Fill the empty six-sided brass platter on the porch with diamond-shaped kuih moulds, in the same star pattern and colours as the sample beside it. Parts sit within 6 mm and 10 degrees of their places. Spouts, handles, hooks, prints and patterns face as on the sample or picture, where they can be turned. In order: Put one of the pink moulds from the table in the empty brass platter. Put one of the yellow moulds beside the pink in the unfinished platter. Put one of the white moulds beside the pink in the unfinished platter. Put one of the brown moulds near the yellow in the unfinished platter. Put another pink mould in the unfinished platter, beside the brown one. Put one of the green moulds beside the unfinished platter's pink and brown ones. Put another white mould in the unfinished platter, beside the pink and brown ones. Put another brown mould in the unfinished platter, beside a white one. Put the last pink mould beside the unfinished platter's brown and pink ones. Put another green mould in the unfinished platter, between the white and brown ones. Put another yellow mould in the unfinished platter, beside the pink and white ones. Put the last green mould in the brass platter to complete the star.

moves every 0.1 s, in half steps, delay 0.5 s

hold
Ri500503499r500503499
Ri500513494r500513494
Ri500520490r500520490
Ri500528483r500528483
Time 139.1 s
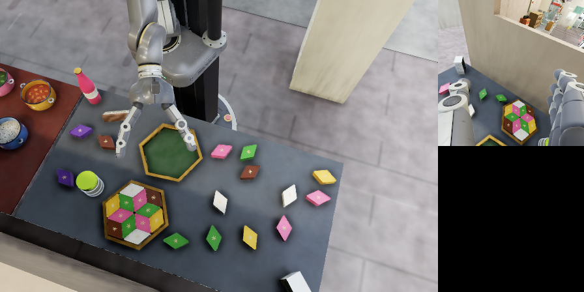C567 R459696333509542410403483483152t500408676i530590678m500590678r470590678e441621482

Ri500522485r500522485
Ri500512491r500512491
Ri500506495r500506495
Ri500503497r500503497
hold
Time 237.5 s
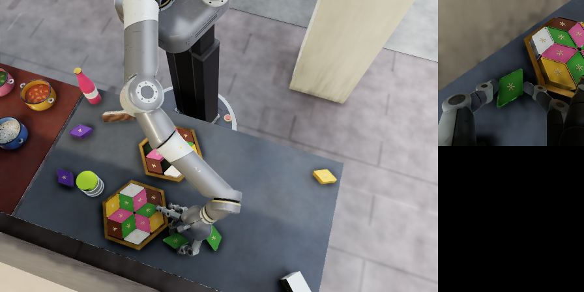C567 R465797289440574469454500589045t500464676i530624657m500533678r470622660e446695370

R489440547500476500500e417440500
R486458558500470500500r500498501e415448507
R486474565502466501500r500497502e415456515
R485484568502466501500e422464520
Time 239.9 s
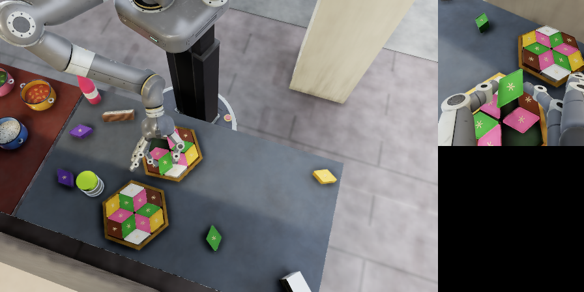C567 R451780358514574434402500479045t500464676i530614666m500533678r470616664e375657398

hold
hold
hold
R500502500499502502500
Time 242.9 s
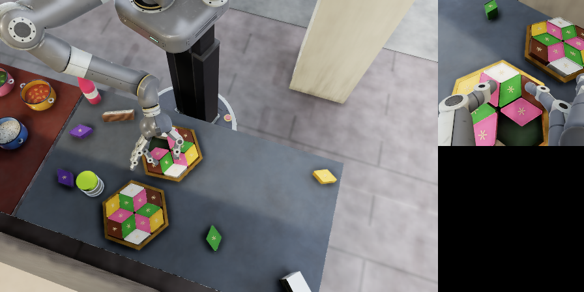C567 R451786362520574436405499469055t500460676i530622659m500538678r470622659e373661400

R600500491501474498500
R599500488500474500500e574494452
R599500488498474499500e577494455
R601498489499474498500
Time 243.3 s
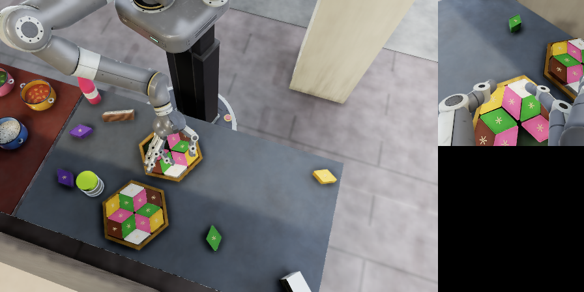C567 R469779360530574439411499455055t500460676i530624657m500538678r470624657e382656391

R601498489501474498500
R599500488500472500500
R601500489498472499500
R600500491499474498500
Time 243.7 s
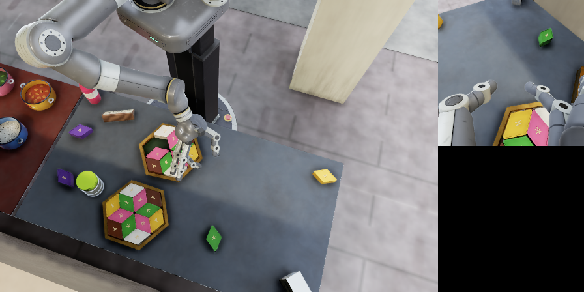C567 R491779358542573446421499439055t500460676i530624657m500538678r470624657e397656380

R598500490501474498500
R599498488501474498500
R599498486501474498500
R601500489500474500500
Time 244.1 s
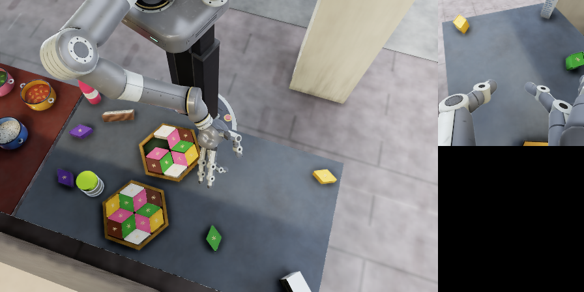C567 R514779355552572455435499424055t500460676i530624657m500538678r470624657e414655372

R601498489498474499500
R601498489499474498500
R599500488501474498500
R599498488501474498500
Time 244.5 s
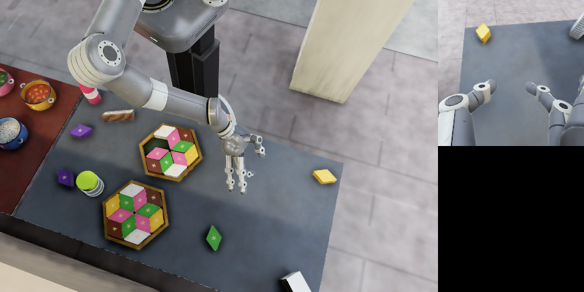C567 R537779353561571466452500412055t500460676i530624657m500538678r470624657e431655368

R601498489498474499500
R599502486498474499500
R601506487501476498500
R593514489501478498500
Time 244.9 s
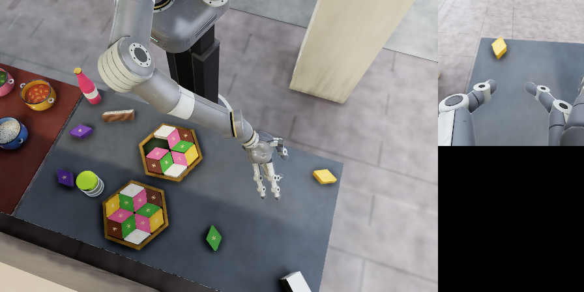C567 R560779351567571479471500404055t500460676i530624657m500538678r470624657e447657366

R577526491499480498500
R552532492499486498500
R524532496
R507520498
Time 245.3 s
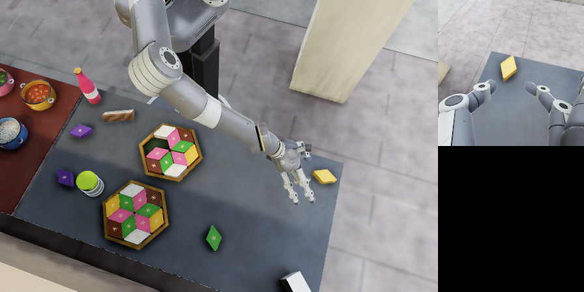C567 R582780349571571493491500400055t500460676i530624657m500538678r470624657e463662367

R500508500500500500500
hold
hold
hold
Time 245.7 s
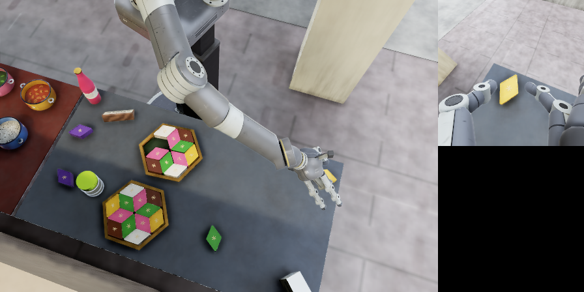C567 R599785347571570504506500400055t500460676i530624657m500538678r470624657e477676371

R501508502498498499500
R501516504498494499500
R503522505501492498500
R503524503501492498500
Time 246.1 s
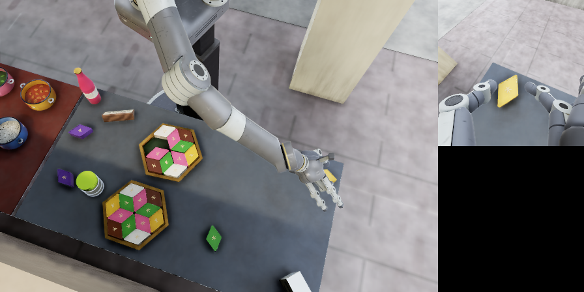C567 R600788347571570505507500400055t500460676i530624657m500538678r470624657e478679372

R501528504
R499526502
R498520499
R498514499
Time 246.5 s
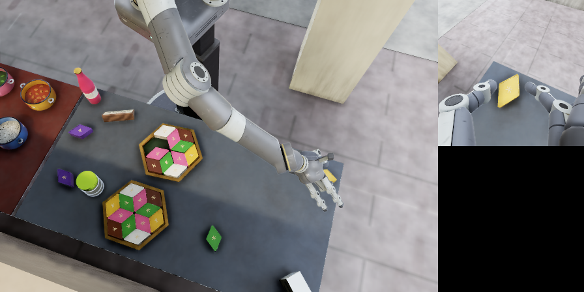C567 R601790347572570506510499400055t500460676i530624657m500538678r470624657e478681372

R500506500
hold
hold
hold
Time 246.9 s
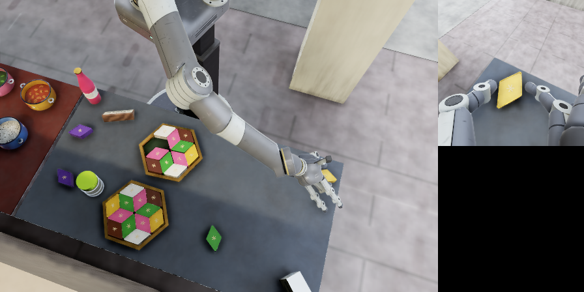C567 R601796348572569509512500401055t500460676i530624657m500538678r470624657e479688374

Rt500505500m500495500
hold
Rm500495500
Rt500505500m500495500
Rt500501500m500494500
Rt500501500i500499501m500496499r500499501
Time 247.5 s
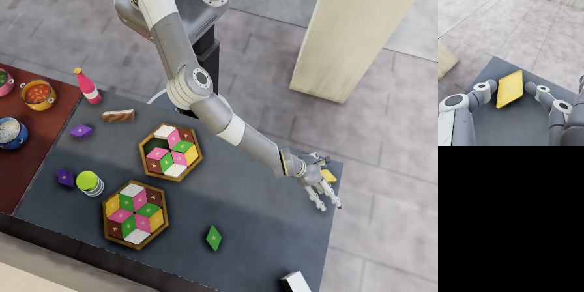C567 R601797348572569509512500401055t500460676i530624657m500538678r470624657e479689374

R500492500i500496504m500497499r500497503
R498478499i500494505r500496504
R491456502500502500500i500494505m500498499r500495504
R480432505500504500500i500497502r500494505
R460426510500508500500i500497502
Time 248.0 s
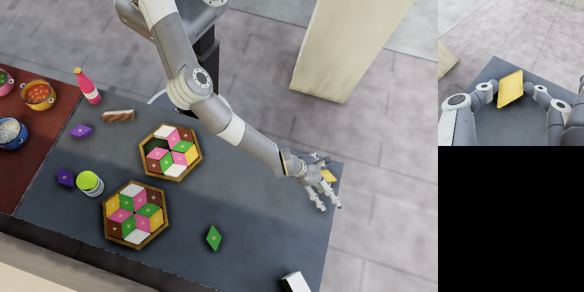C567 R601797348572569509512500401045t500465676i530624657m500533679r470624657e479689374

R432436514500516500500t500503499m500497499
R409456520500520500500
R400476522502522501500
R398492523502522501500
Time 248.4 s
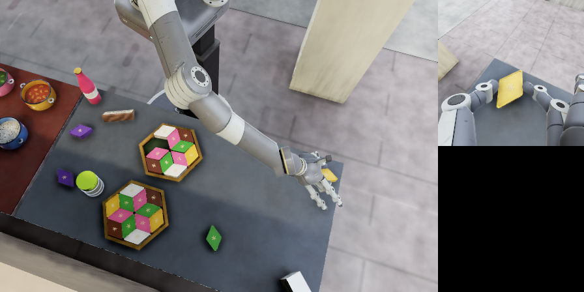C567 R600792348572569508511500401045t500464676i530619662m500533678r470621660e478684373

R400498522500522500500
R398500521500524500500
R398500523502524501500
R398500523502524499500e417490506
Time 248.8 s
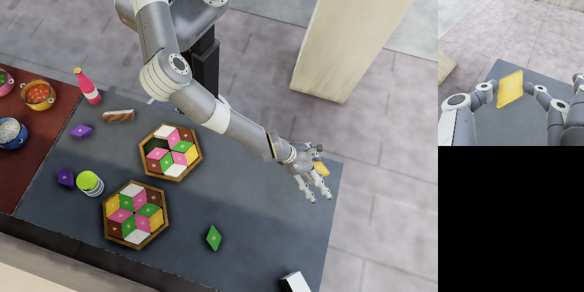C567 R587779351572569499500499400045t500464676i530616663m500533678r470616664e464666367

R398502521501524498500e419494508
R398502521500524500500e418502512
R400500522500522500500
R400502522500522500500
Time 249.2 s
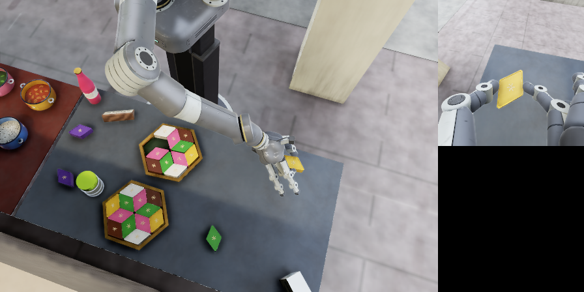C567 R564778355571569486482499402045t500465676i530616664m500533678r470616664e446659366

R400500522500524500500
R400500522500524500500
R398502521500524500500
R399500519500524500500
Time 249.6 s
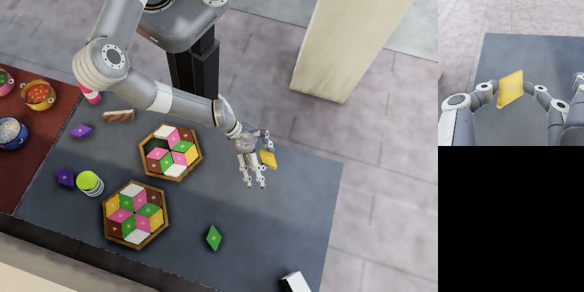C567 R541778359567569473464499407045t500465676i530616664m500533678r470616664e428657368

R398500521500524500500
R400500522502524501500
R400502522502526501500e426508556
R399502519500526500500e426506562
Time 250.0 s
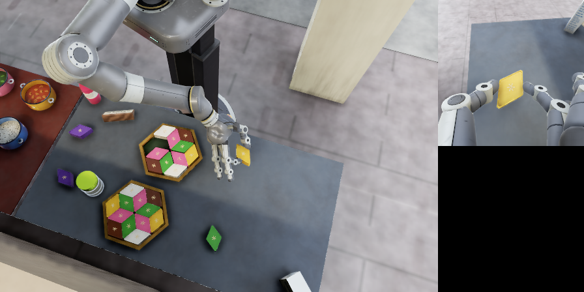C567 R519778364561569462448499415045t500465676i530616664m500533678r470616664e408660374

R401500520500524500500e427500569
R399500519500524500500e426496577
R399500519500524500500e434494581
R400502522500524500500e442490579
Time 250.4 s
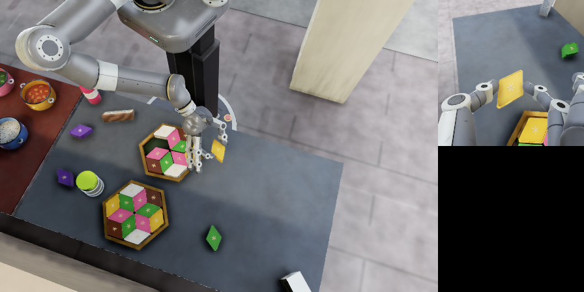C567 R496778368553569451433500426045t500465676i530616664m500533678r470616664e389662385

R401500520500524500500e451484580
R401502520500524500500e453484585
R401506520500524500500e460486582
R408512518500524500500
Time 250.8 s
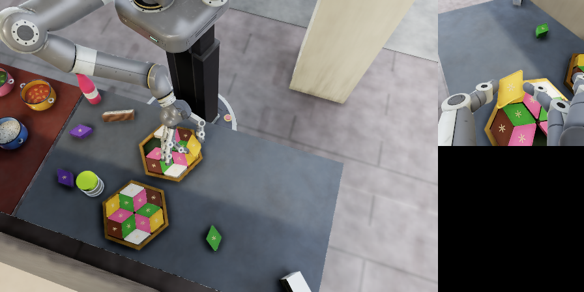C567 R473778372543569442420500440045t500465676i530616664m500533678r470616664e373662400

R419522515499520502500
R443530511499514502500
R471530506500508500500
R489522501
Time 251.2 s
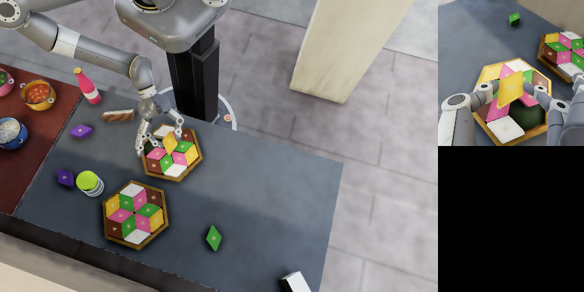C567 R451778377532569435410500456045t500465676i530616664m500533678r470616664e361659418

R498508499
hold
hold
hold
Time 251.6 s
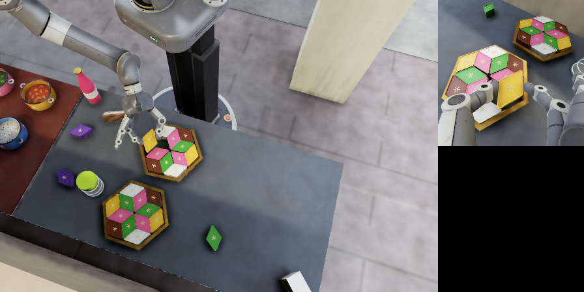C567 R434783380522569431405500469045t500465676i530616664m500533678r470616664e355659432

R501502498
R501504496499500502500
R501508498
R502512499
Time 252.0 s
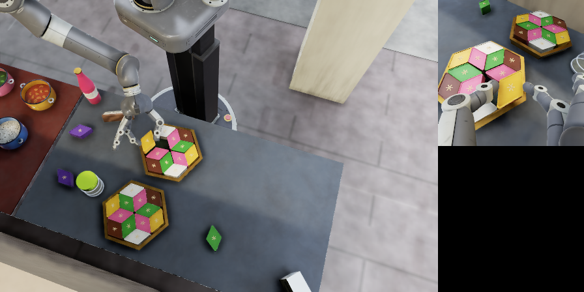C567 R432785380521569431404500471045t500465676i530616664m500533678r470616664e354662433

R502514499
R501516498
R499516498
R500516500
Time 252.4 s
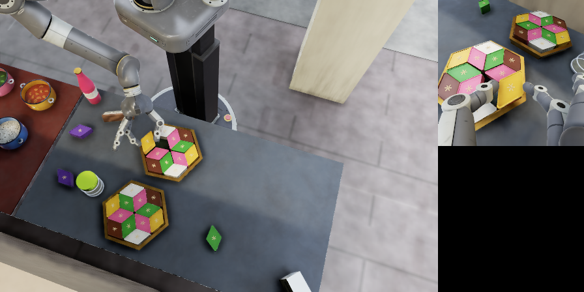C567 R432786380521569431404499471045t500465676i530616664m500533678r470616664e354663432

R500518500
R498518499
R498512499
R500506500
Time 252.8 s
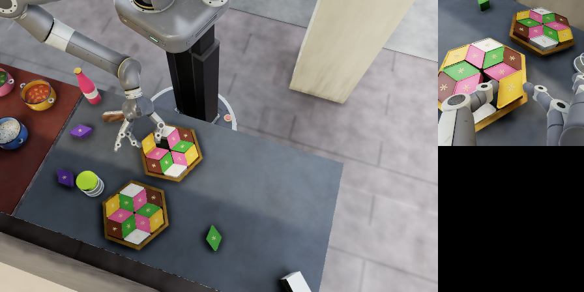C567 R432790379521569431404499471045t500465676i530616664m500533678r470616664e354666432

hold
hold
hold
Rt500501500m500498500
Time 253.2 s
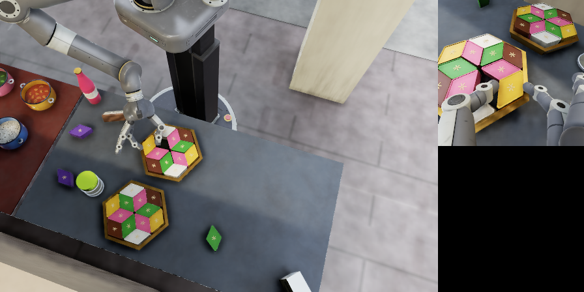C567 R432793379521569431404499471045t500465676i530616664m500533678r470616664e354670432

Rt500501500m500499500
Rt500498500m500502500
Rt500497500m500503500
Rt500495500m500504500
Rt500494500i500502498m500506500r500502498
Ri500505496r500505496
